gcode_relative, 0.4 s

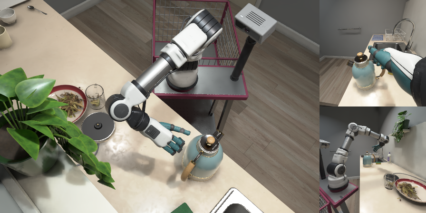R 751 -188 254, -34 50 -79, 79 61 4, 0, tips 65 96 79, 23 81 105, 4 84 111, -14 78 106. Camera 1175 -284 1099, -54 5 -84, 1 100 5

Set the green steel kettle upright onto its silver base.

G91 G1 X79.5 Y27.6 Z-21.4 A5.2 B1.1 C5.1 S0.0
